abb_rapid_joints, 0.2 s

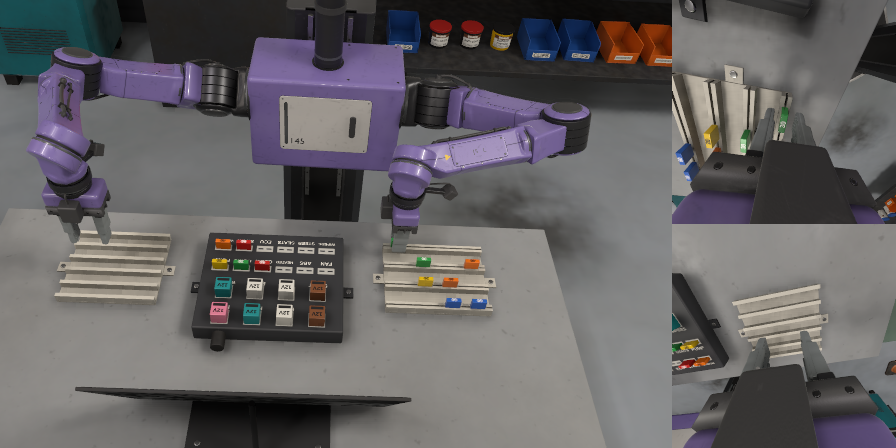R joints 140 68 56 92 -26 -129 66, 480 -414 148, 0 0 -100, 2 -100 0, 46. L joints 117 59 75 133 -40 -106 17, 358 169 39, 0 0 -100, -100 -2 0, 28. Torso joints 627. Base. Camera 1230 15 1030, -68 2 -74, -3 100 5
T_ROB_R: MoveAbsJ [140.4,67.6,55.9,92.3,-25.8,-128.7,66.3], vmax, fine, tool0;
T_ROB_R: g_MoveTo 45.8;
T_ROB_L: MoveAbsJ [117.3,58.6,75.3,133.1,-40.3,-105.6,16.8], vmax, fine, tool0;
T_ROB_L: g_MoveTo 27.8;
Set_torso [626.7];
Set_base [0.0,0.0,0.0];

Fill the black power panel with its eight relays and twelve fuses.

T_ROB_L: g_MoveTo 0.0;
Set_base [0.3,0.0,0.0];
